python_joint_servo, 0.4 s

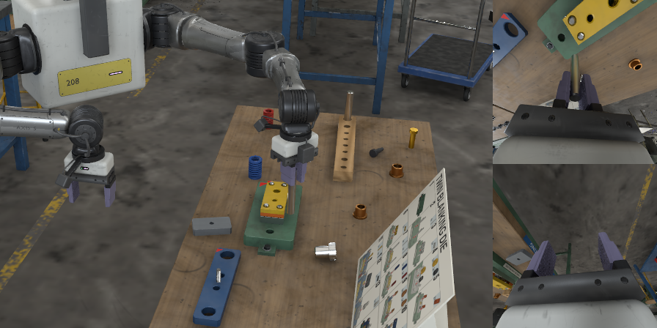R joints 95 44 -100 109 92 -83 -72, 494 -192 136, -1 0 -100, -68 -73 0, 72. L joints 93 19 -93 47 93 -90 31, 706 203 176, 0 0 -100, -5 100 0, 18. Torso joints 318. Base. Camera 1832 -696 1003, -72 49 -49, 55 83 3
right.servo_j([1.667, 0.766, -1.745, 1.910, 1.605, -1.450, -1.255])
right.gripper.move(0.072)
left.servo_j([1.624, 0.337, -1.623, 0.828, 1.628, -1.576, 0.544])
left.gripper.move(0.018)
torso.move(0.318)
base.move(0.000, 0.000, 0.000)

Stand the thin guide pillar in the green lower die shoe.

left.servo_j([1.614, 0.341, -1.617, 0.920, 1.619, -1.567, 0.631])
left.gripper.move(0.000)
